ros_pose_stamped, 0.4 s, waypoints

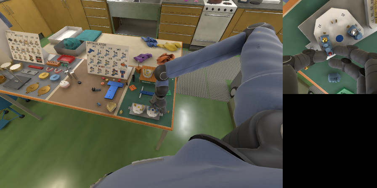R 503 -303 29, 6 -6 -100, 95 32 4, 6, tips 0 -17 159, 15 15 160, -15 8 159. Base. Head -20 52. Camera 126 -33 791, 58 -21 -79, -34 -94 0
pose: {position: {x: 0.5032, y: -0.3029, z: 0.0293}, orientation: {x: 0.582, y: 0.812, z: -0.005, w: 0.043}}
gripper: {position: 0.0059}
thumb: {thumb_x: 0.0000, thumb_y: -0.0167, thumb_z: 0.1586}
index: {index_x: 0.0152, index_y: 0.0155, index_z: 0.1604}
middle: {middle_x: -0.0152, middle_y: 0.0079, middle_z: 0.1593}
base: {forward: 0.0000, left: 0.0000, turn_left: 0.000}
head: {pan: -0.349, tilt: 0.907}

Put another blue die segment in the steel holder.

pose: {position: {x: 0.5034, y: -0.3028, z: 0.0262}, orientation: {x: 0.583, y: 0.812, z: -0.005, w: 0.043}}
gripper: {position: 0.0030}
thumb: {thumb_x: 0.0000, thumb_y: -0.0157, thumb_z: 0.1576}
index: {index_x: 0.0152, index_y: 0.0135, index_z: 0.1593}
middle: {middle_x: -0.0152, middle_y: 0.0085, middle_z: 0.1593}
